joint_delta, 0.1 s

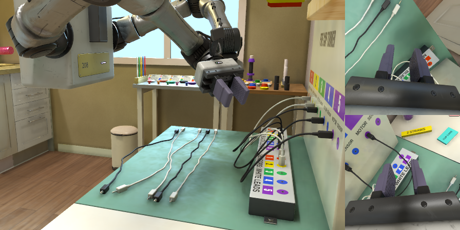R joints 113 35 -127 113 49 -97 -46, 573 -283 210, 57 -65 -50, -78 -62 -8, 30. L joints 114 14 -125 97 107 -77 15, 514 94 162, 0 30 -95, 83 53 17, 30. Torso joints 381. Base. Camera 628 -980 323, -26 94 -22, 96 27 1

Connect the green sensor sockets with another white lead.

R466510488499525436567500 L497477479512511445476500 B500500500
